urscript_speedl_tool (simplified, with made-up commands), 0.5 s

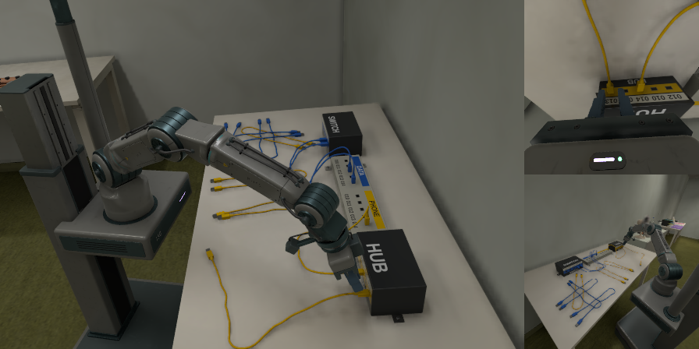R 143 737 699, 36 93 -1, 0 2 100, 23. Base. Camera 816, -4 54 84, 100 8 0

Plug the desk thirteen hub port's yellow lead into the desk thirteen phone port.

speedl(in_tool([0.188, 0.115, -0.129, 0.11, 0.63, 0.61]), a=5)
rq_move(186)
set_base([0.000, 0.000, 0.000])
